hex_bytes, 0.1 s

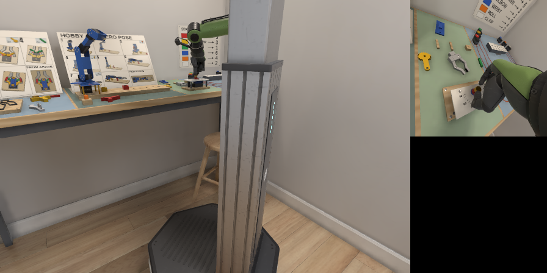R -43 126 1162, 1 100 -3, 15 3 99, 9, tips 18 30 106, 17 65 108, 7 43 74, -10 40 66. Base. Camera 990, 0 37 93, 100 0 0

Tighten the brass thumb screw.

8058088037F37F255AE79800800800800800800800800800800800800800800800
